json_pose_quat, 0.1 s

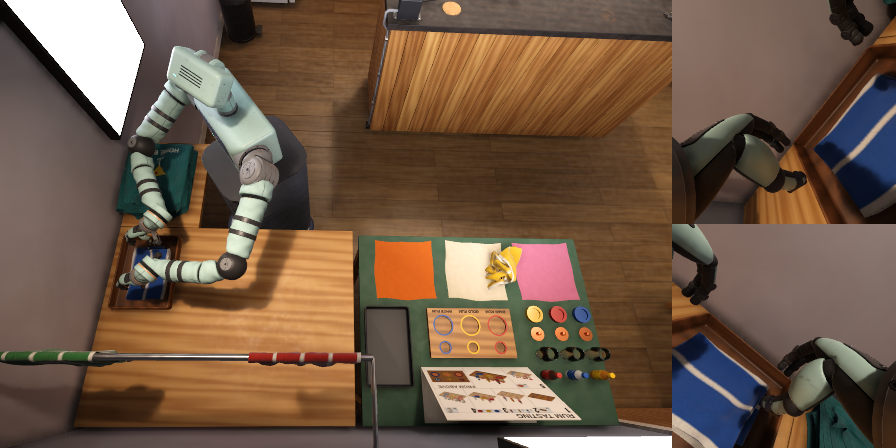R 523 74 152, 21 7 -98, 82 -55 14, 40, tips 12 13 104, 18 65 105, 3 66 105. L 613 211 150, 21 8 -98, -82 56 -13, 39, tips 13 -13 104, 18 -65 105, 3 -65 105. Base. Camera 228 831 1495, -25 -27 -93, -81 58 4
{"right": {"position": [0.523, 0.074, 0.152], "rotation": [0.019, 0.875, 0.472, 0.110], "gripper": 0.040, "thumb": [0.012, 0.013, 0.104], "index": [0.018, 0.065, 0.105], "middle": [0.003, 0.066, 0.105]}, "left": {"position": [0.613, 0.211, 0.150], "rotation": [0.110, -0.471, 0.875, -0.016], "gripper": 0.039, "thumb": [0.013, -0.013, 0.104], "index": [0.018, -0.065, 0.105], "middle": [0.003, -0.065, 0.105]}, "base": [0.000, 0.000, 0.000]}

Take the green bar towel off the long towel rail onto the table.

{"right": {"position": [0.522, 0.074, 0.152], "rotation": [0.020, 0.875, 0.472, 0.110], "thumb": [0.013, 0.014, 0.104]}, "left": {"position": [0.612, 0.212, 0.150], "rotation": [0.109, -0.471, 0.875, -0.017], "gripper": 0.040, "thumb": [0.012, -0.014, 0.104], "index": [0.018, -0.066, 0.105]}, "base": [0.002, 0.001, 0.074]}
